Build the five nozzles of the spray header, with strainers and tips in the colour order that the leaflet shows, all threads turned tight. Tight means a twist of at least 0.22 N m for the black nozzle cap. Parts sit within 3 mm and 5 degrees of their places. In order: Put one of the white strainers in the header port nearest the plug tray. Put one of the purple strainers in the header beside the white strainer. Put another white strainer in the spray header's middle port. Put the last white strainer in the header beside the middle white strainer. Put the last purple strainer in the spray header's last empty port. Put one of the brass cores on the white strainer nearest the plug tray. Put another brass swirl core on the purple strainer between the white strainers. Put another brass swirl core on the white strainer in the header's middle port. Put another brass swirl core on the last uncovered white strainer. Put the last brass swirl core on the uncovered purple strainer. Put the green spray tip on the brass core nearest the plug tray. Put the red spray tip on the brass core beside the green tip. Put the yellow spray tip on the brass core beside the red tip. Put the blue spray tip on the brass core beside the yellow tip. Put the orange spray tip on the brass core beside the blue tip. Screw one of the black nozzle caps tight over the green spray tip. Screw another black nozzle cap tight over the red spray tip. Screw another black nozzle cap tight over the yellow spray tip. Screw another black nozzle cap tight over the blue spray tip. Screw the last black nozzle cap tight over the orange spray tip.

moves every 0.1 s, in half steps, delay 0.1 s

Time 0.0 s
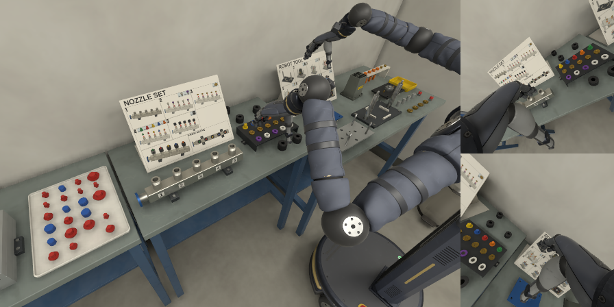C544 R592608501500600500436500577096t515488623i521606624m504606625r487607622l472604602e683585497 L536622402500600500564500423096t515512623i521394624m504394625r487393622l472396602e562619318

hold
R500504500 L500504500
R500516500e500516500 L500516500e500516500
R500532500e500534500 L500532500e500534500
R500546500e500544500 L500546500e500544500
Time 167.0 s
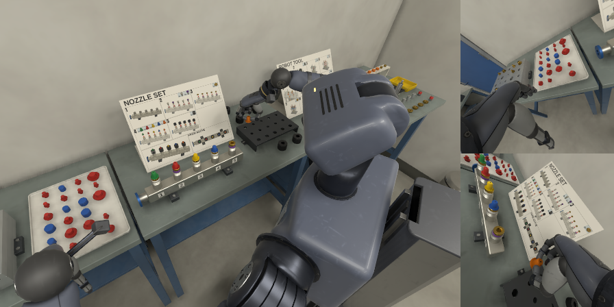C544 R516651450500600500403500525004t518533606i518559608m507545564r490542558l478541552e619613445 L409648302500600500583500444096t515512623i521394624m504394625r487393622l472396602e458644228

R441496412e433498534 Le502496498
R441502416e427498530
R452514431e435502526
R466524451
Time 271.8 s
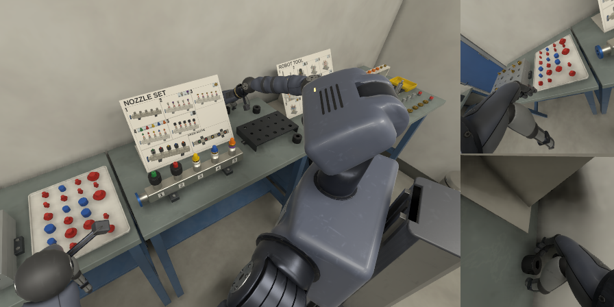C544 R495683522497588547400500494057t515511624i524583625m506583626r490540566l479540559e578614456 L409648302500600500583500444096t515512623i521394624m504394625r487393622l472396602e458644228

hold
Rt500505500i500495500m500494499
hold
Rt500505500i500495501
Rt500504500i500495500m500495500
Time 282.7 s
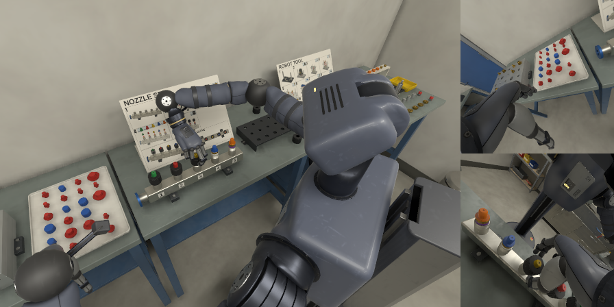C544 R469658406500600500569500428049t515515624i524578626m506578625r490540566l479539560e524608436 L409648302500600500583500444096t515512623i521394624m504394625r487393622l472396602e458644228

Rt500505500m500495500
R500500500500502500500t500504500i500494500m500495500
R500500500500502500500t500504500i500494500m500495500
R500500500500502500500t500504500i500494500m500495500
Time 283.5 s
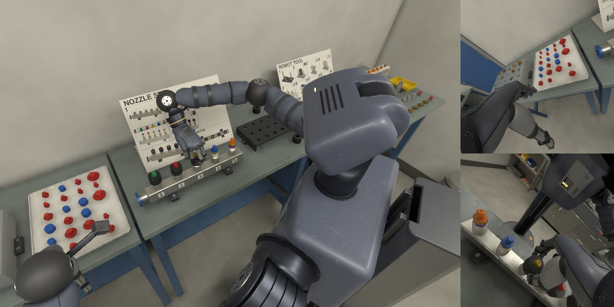C544 R469658406500600500567500425035t515521625i524570625m506571625r490540565l479539559e525608436 L409648302500600500583500444096t515512623i521394624m504394625r487393622l472396602e458644228

R500500500500546500500t502521495i498488497m500489497r500500497l501501497
R500500500500576502500r500500497e555498540
R500500500500598502500i498488497l500500498
R500500502500606502500r500500497l500500498e588492549
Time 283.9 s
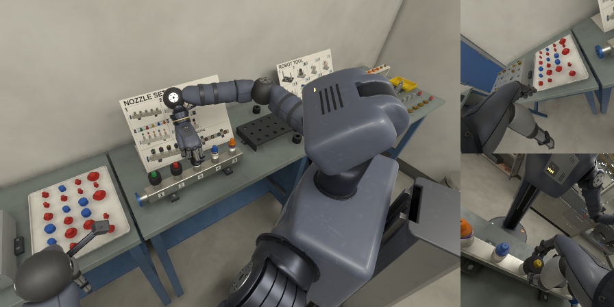C544 R469658406500600501530501405033t515521624i524569626m507570625r490540561l479540555e536608444 L409648302500600500583500444096t515512623i521394624m504394625r487393622l472396602e458644228

R500500502498608500500
R500500502498610500500r500501497l500501498e591478535
R500500502500608502500
R500500502500596502500e562450512
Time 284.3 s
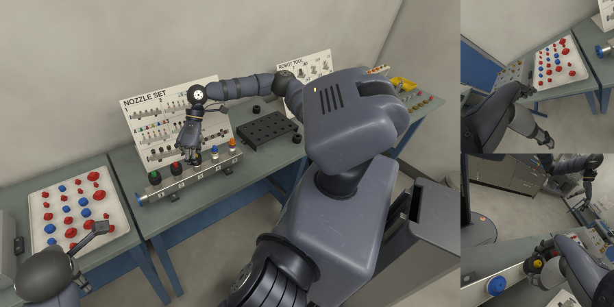C544 R469658406501600500453501412033t515522624i524569626m507570625r490541558l479540553e554604452 L409648302500600500583500444096t515512623i521394624m504394625r487393622l472396602e458644228

R500500502500584502500r499501498l500501498
R500500502500578502500
R502500502500574500500e516442489 L500500502
R502500502500570500500
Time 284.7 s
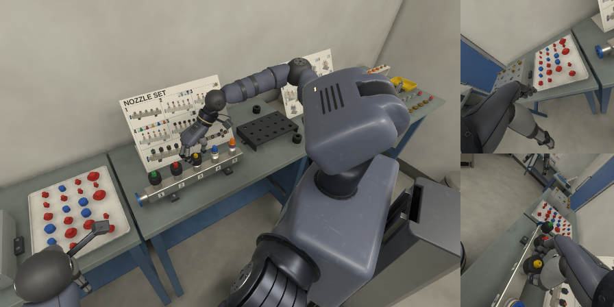C544 R469658406500600500411500455033t515522624i524569626m507570625r490542556l478541551e560592451 L409648301500600500583500444096t515512623i521394624m504394625r487393622l472396602e458644228

R502500502500568500500t503521495r500502499e489442478
R502500502500572498500
R502500500502574498500
R500500500502578500500 L500500500
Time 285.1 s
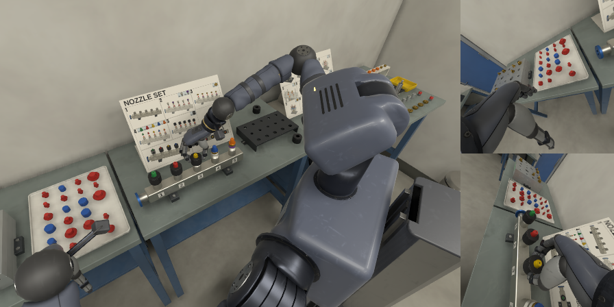C544 R469658406500600499400500504033t515522624i524570626m507570626r490543556l478542551e557583447 L409648302500600500583500444096t515512623i521394624m504394625r487393622l472396602e458644228

R500500500500592500500e437478468
R500500500500604500500
R500500500502608500500e410476447 L500500498
R500500500500610500500
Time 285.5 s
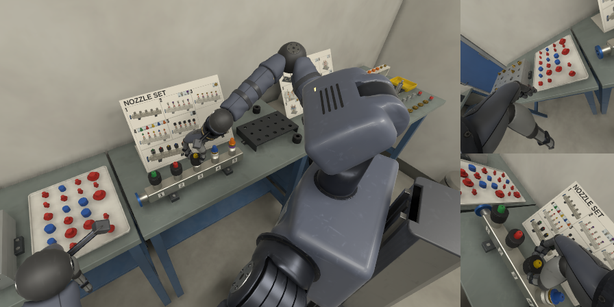C544 R469658406500600499425500567033t515522624i524569626m507570626r490543556l478542551e542579439 L409648302500600500583500444096t515512623i521394624m504394625r487393622l472396602e458644228

R500500500500610500500e414494441
R500500500500606498500
R500500500500590498500
R500500498500568498500e459508467
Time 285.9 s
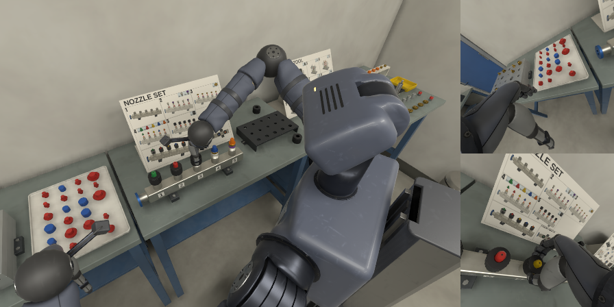C544 R469658407499600500493500600033t515522625i524569626m507570626r490543556l478542551e526580428 L409648302500600500583500444096t515512623i521394624m504394625r487393622l472396602e458644228

R502500498500538500500
hold
hold
R500500500t503520495i498489497m499490496
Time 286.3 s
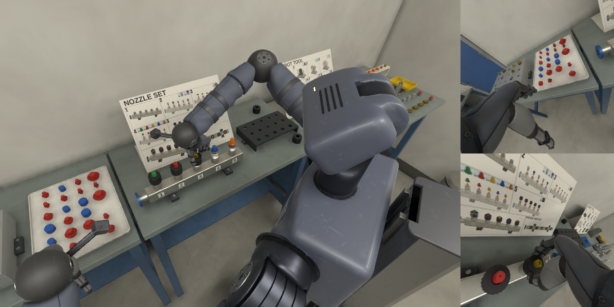C544 R469658407499600500517500599033t515522625i524569626m507570626r490543556l478542551e524580426 L409648302500600500583500444096t515512623i521394624m504394625r487393622l472396602e458644228

Rt501510498i499495499m499495498
R500500500500498500500t500499500i500501500m501500500
Rt500498500i500502500m501502500
R500500500500494500500t500497500i500503500m501503500
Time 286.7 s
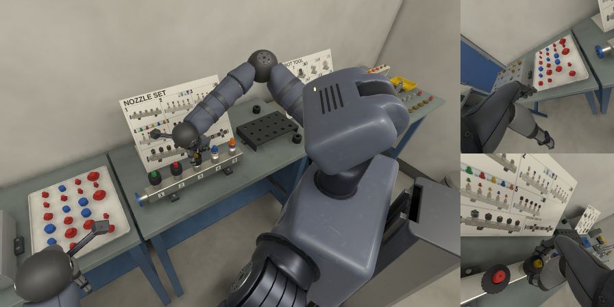C544 R469658407499600500516500599037t515520625i524571626m507572626r490543556l478542551e524580426 L409648302500600500583500444096t515512623i521394624m504394625r487393622l472396602e458644228

R500500500500476500500t500497500i500503500m500504500
R500500500500454500500t500494500i500508500m500507500r500498502l500499502
R502498500500426500500t500496500i500506500r500499504l500499503
R502498500500402500500t500498500m499503500r500498507l501497504e565490546
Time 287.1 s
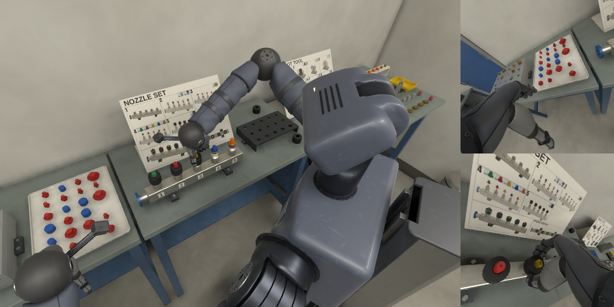C544 R468658406500600500483500599048t515515625i524578626m507578626r490542557l478541552e529579430 L409648301500600500583500444096t515512623i521394624m504394625r487393622l472396602e458644228

R502500502498392500500l501499505
R502500502498390500500r500499503e590508559
R500500500500390500500r500500502l500500503
R500500500500392500500r500500502e588522549
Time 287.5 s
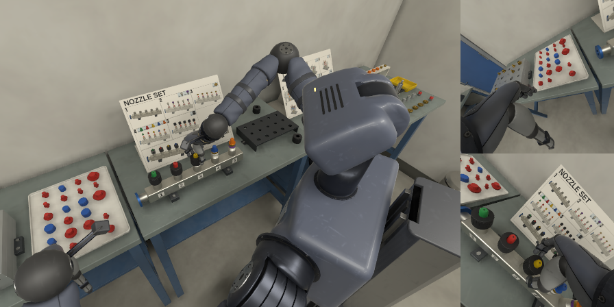C544 R469658406501600500417501556049t515515625i524579626m506579626r490541563l479539557e546580442 L409648302500600500583500444096t515512623i521394624m504394625r487393622l472396602e458644228

R502500500498404502500l500500502e573516534
R500498502498416502500r500500502e553504518
R500498502498424500500
R498500500498430500500
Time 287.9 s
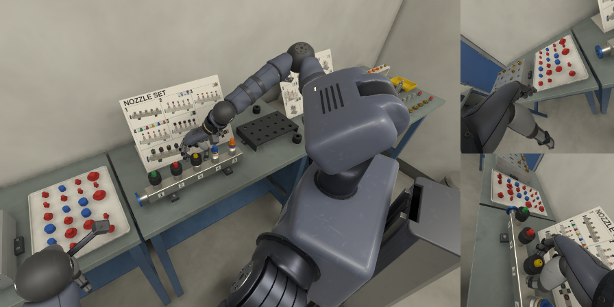C544 R469658406501600500400501495049t515515625i524579626m506579626r490541565l478539559e558582447 L409648302500600500583500444096t515512623i521394624m504394625r487393622l472396602e458644228

R498500500498434502500e517546521
R498500502500436502500
R500500504500432500500
R500500502500426500500r500499501
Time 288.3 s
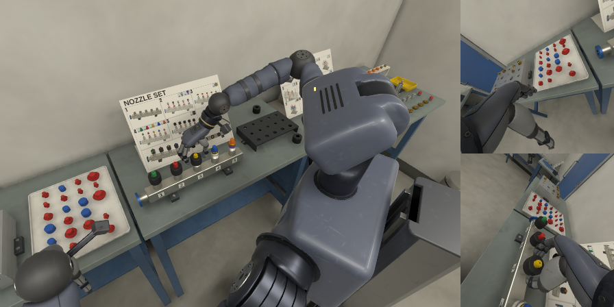C544 R469658406501600500414501449049t515515625i524579626m506579626r490541565l478539559e559592451 L409648302500600500583500444096t515512623i521394624m504394625r487393622l472396602e458644228

R500500500500424500500
R500502500500412500500
R500500500500398500500e436542486
R500500498498392500500
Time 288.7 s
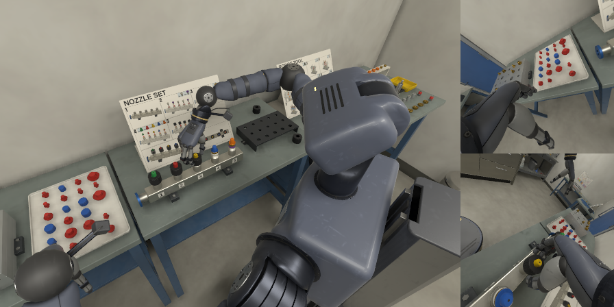C544 R469658407500600500462500408049t515515625i524579626m506579626r490540566l478539559e550604450 L409648302500600500583500444096t515512623i521394624m504394625r487393622l472396602e458644228

R498500498500390500500e405518461
R500502498502388500500
R500500500502390500500e410502447
R500500500502404498500
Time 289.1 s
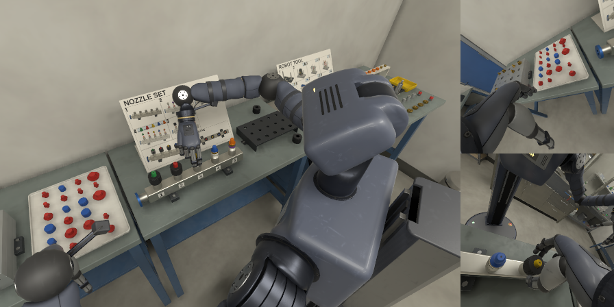C544 R469658406499600499540499408049t515515625i524579626m506579626r490540566l478539559e532607441 L409648302500600500583500444096t515512623i521394624m504394625r487393622l472396602e458644228

R500500500502422498500
R500500500502452500500
hold
hold
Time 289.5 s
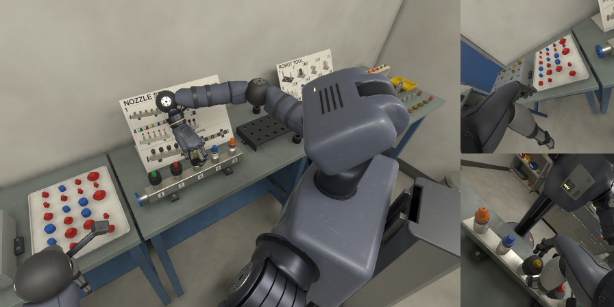C544 R468658406500600499571499430049t515515625i524579626m506579626r490540566l478539559e524607436 L409648302500600500583500444096t515512623i521394624m504394625r487393622l472396602e458644228

hold
R500500500502500500500
R500500500t500505500i500494500m500494500
R500500500502502500500
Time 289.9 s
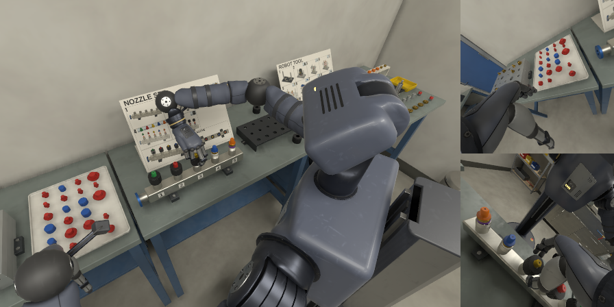C544 R469658406500600500571500430048t515515625i524578626m506578626r490540566l478539559e524607435 L409648302500600500583500444096t515512623i521394624m504394625r487393622l472396602e458644228

Rt500505500i500494500m500494500
R500500502500502500500t500505500i500493500m500494500
Rt500504500i500493500m500494500
R500500500500502500500t500505500i500498500m500499500
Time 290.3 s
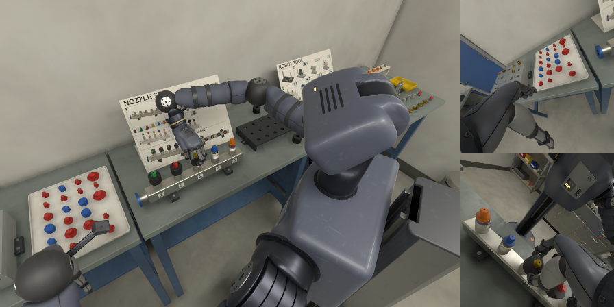C544 R469658406500600500570500429036t515520625i524571626m506571626r490540566l478539559e524607436 L409648302500600500583500444096t515512623i521394624m504394625r487393622l472396602e458644228

R500500500500502500500t500506498i499496498m500496498r500500499
R500500502500504500500t501514497i499493498m500493497r500500497l501500498
R500500500500512500500t502521495i498488497m500489496
R500500500500532500500t502520495r500500497l501500497e520492515
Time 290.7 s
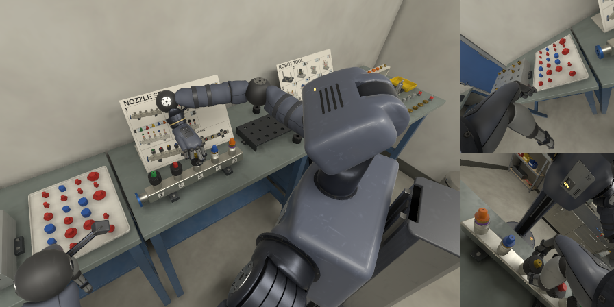C544 R469658406500600501567500426034t515522624i524570626m506571625r490540564l479539558e525607436 L409648302500600500583500444096t515512623i521394624m504394625r487393622l472396602e458644228

R500500500500556500500t502520495i498488497m500489496r500500497
R500500500500582500500r500500497l501500498
R500500500498600502500r500500497l500500498e582498551
R500500502498608502500m500490497r500500497l500500498
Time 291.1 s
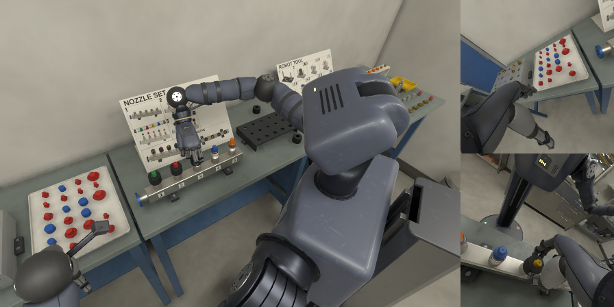C544 R469658406500600501518500402033t515522624i524570625m506570625r490540561l479540555e536606444 L409648302500600500583500444096t515512623i521394624m504394625r487393622l472396602e458644228

R502500502500610500500e591482541
R500500502500610500500t503520495r500501497l500501498
R500500502500604502500e579462522
R500500500500592502500e558444508
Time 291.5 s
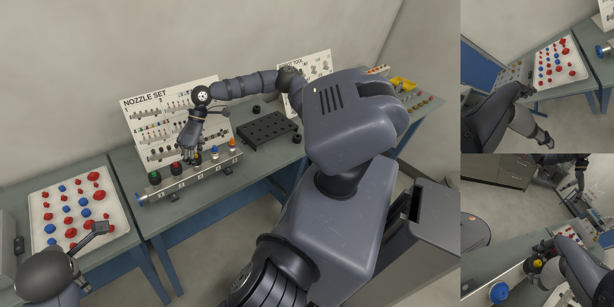C544 R468658406501600500442501418033t515522624i524570625m506570625r490540558l479540553e554601451 L409648302500600500583500444096t515512623i521394624m504394625r487393622l472396602e458644228

R502500500500584502500r500501499l500501498
R500500500500576502500e524430487
R500500500500568500500
R502498500500564500500r499501499e499452484
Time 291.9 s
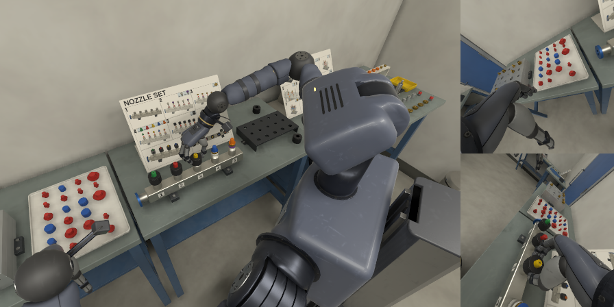C544 R469658406500600500408500462033t515522624i524569625m506570625r490541557l478541551e559587449 L409648302500600500583500444096t515512623i521394624m504394625r487393622l472396602e458644228

R502500500500564498500e494488494
R502500500500570498500e486504498
R502500500500578500500t504520495r500502499
R500500500502586500500
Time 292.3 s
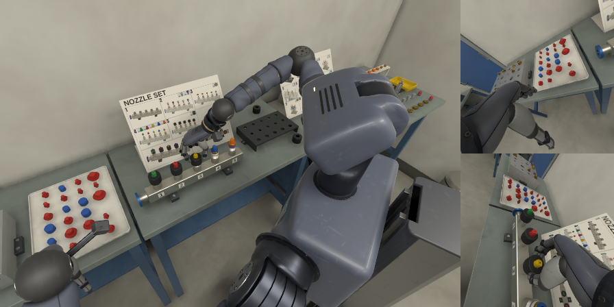C544 R469658406500600499401500511033t514522624i524570625m506571625r490542556l478541551e557585448 L409648302500600500583500444096t515512623i521394624m504394625r487393622l472396602e458644228

R500500500502598500500e431480468
R500500500502608500500
R500500500502610500500e406480447
R500500500500610498500
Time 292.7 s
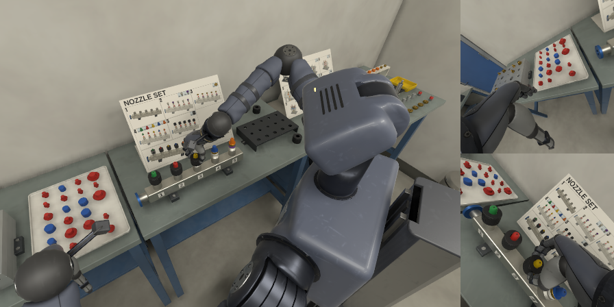C544 R469658407499600499435500576033t515522624i524569625m506570625r490543556l478541551e541581440 L409648302500600500583500444096t515512623i521394624m504394625r487393622l472396602e458644228

R500500500500612498500e412496441
R500500498502606498500
R500500498502588498500
R500500498500562498500
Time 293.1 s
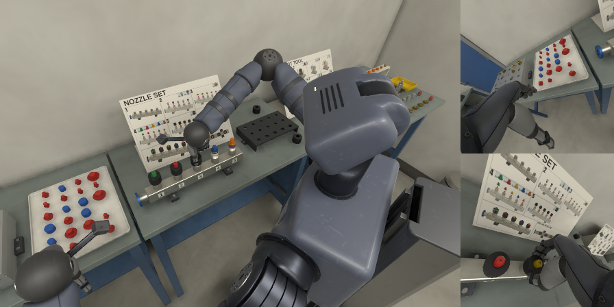C544 R469658407499600500503500600033t514522624i524569625m506570625r490543556l478541551e526582429 L409648302500600500583500444096t515512623i521394624m504394625r487393622l472396602e458644228

R500498500500532498500
hold
hold
Rt503513498i499493499m500494498
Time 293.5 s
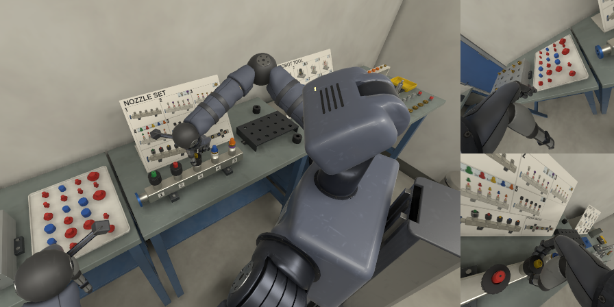C544 R469658407499600500516500599033t514522624i524569625m506570625r490543556l478541551e524583428 L409648302500600500583500444096t515512623i521394624m504394625r487393622l472396602e458644228

Rt500502500i500499500m500499500
R500500498500498500500t500499500i500501500m500501500
R500500498500494500500t500498500i500503500m500502500
R500500500500476500500t500497500i500503500m500503500e512490506
R500500500500454500500t500494500i500507500m500506500r500499501l500499501
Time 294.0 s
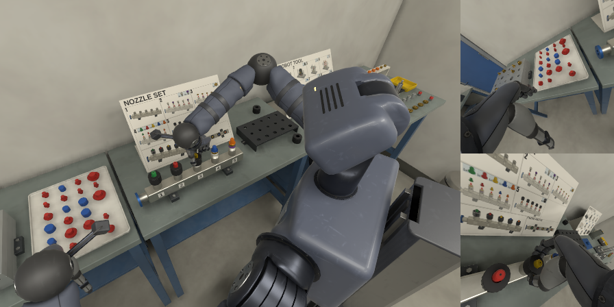C544 R468658406499600500509500600039t514519624i524572626m506573626r490543556l478541551e525583428 L409648302500600500583500444096t515512623i521394624m504394625r487393622l472396602e458644228

R502500500500426498500t501495500m500506500r500499502l501498503
R502500500500404498500t501497500i499505500r500498506l501498505e563492546
R502500502498392500500r500499504
R502500502498390500500r500498506e592506559
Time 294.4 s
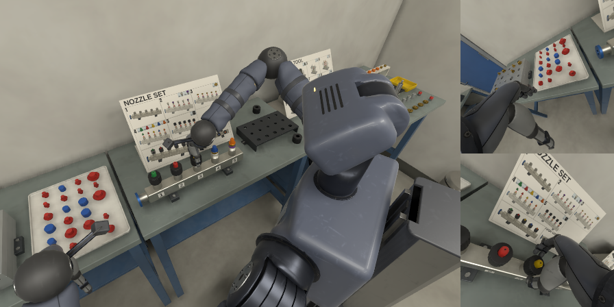C544 R468659406501600500447500585049t515515624i524578626m506579626r490541560l479539555e537582437 L409648302500600500583500444096t515512623i521394624m504394625r487393622l472396602e458644228

R502500500500390502500m500499500r500499505l500501503
R502498500500392502500l500500504e592518547
R502500500498402500500l500500503
R500500502498414500500r500500501e553506518
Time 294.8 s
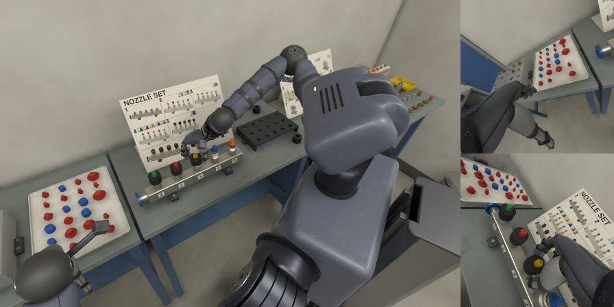C544 R469658406501600500403501523049t515515625i523579626m506578626r490540565l479539559e554585447 L409648302500600500583500444096t515512623i521394624m504394625r487393622l472396602e458644228

R500502502498422500500
R498498500498430500500
R498500500498434502500e512520510
R500500502498434502500
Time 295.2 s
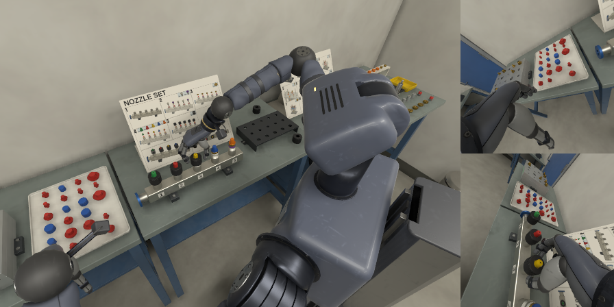C544 R469658406501600500405500470049t515515625i523579626m506578626r490540566l478539559e559587449 L409648302500600500583500444096t515512623i521394624m504394625r487393622l472396602e458644228

R500500502500432500500
R500500502500428500500
R500500500500422500500e472550505
R500502500500410500500
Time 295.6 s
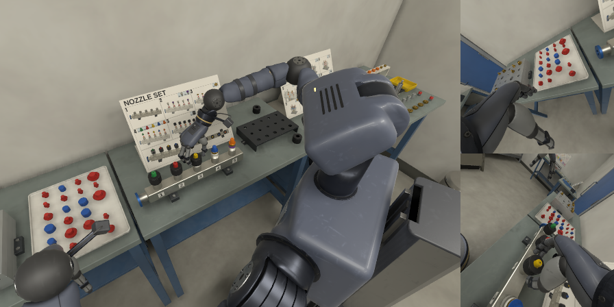C544 R469658407501600500432500426049t515515625i523579626m506578626r490540566l478539559e557598451 L409648302500600500583500444096t515512623i521394624m504394625r487393622l472396602e458644228

R500500498500398500500
R500500500500390500500e415530473
R498500500500388500500
R498500498500390500500
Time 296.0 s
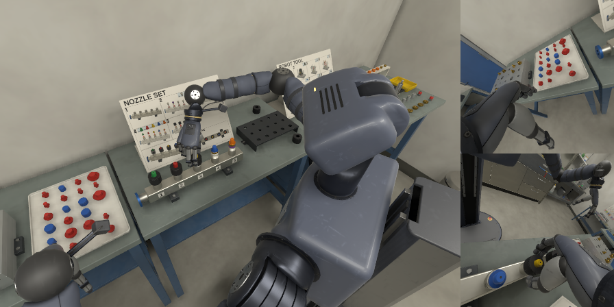C544 R469658407500600500503500400049t515515625i523579626m506578626r490540566l478539559e540605446 L409648302500600500583500444096t515512623i521394624m504394625r487393622l472396602e458644228

R500502498500392498500e408506445
R500500500502406500500
R500498500502424500500
R502500502504456500500
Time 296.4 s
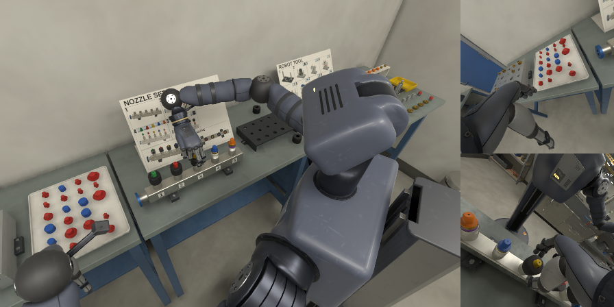C544 R468658406500600499566499425049t515515625i523579626m506578626r490540566l478539559e525607437 L409648302500600500583500444096t515512623i521394624m504394625r487393622l472396602e458644228

R500500502504484500500
hold
hold
Rt500504500i500496500m500496500
